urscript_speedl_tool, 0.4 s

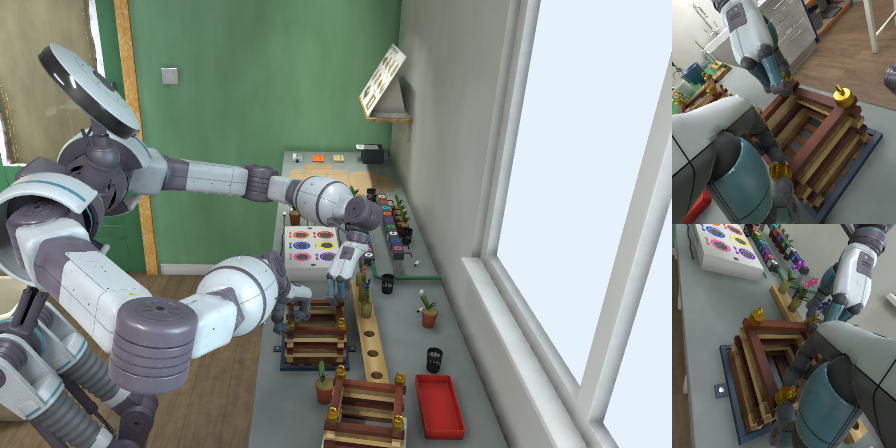R -84 858 1205, -1 100 0, 64 0 77, 7, tips 24 38 133, 27 76 135, 9 55 80. L 39 858 1340, 1 100 -1, 36 1 93, 7, tips 25 -38 132, 27 -76 135, 9 -55 80. Base. Camera 976, 1 42 91, 100 -3 0

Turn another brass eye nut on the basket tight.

speedl(in_tool([-0.002, -0.003, 0.000, 0.00, 0.00, 1.60]), a=5) # right
rq_move(255) # right
set_thumb([0.000, -0.005, 0.003]) # right
set_index([-0.002, 0.006, 0.003]) # right
set_middle([0.000, 0.003, -0.002]) # right
speedl(in_tool([0.005, -0.005, -0.001, 0.00, -0.01, 1.62]), a=5) # left
rq_move(255) # left
set_thumb([-0.001, 0.003, 0.001]) # left
set_index([0.000, -0.003, 0.001]) # left
set_middle([0.000, -0.003, -0.001]) # left
set_base([0.000, 0.000, 0.000])
